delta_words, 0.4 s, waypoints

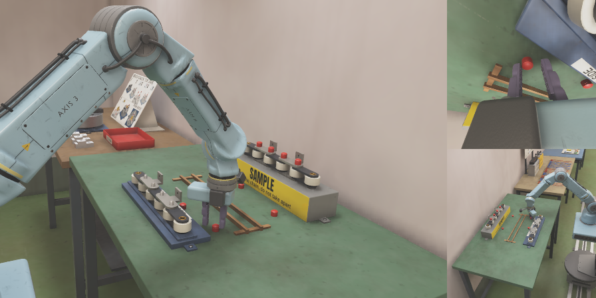R 13 431 872, 0 100 1, -96 0 28, 29. Base. Camera 454, 1 28 96, 100 -5 0

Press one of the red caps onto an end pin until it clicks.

R down 8 tipaway 0 B500500500
